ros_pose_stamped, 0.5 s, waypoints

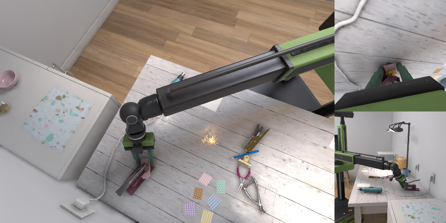R 986 109 22, 15 51 -85, -95 30 1, 48. Camera 858 192 743, -4 -33 -94, -94 33 -8
pose: {position: {x: 0.9864, y: 0.1092, z: 0.0217}, orientation: {x: -0.566, y: 0.776, z: 0.167, w: 0.220}}
gripper: {position: 0.0476}

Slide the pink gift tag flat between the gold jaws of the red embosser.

pose: {position: {x: 0.9782, y: 0.0857, z: 0.0271}, orientation: {x: -0.564, y: 0.772, z: 0.176, w: 0.236}}
gripper: {position: 0.0576}
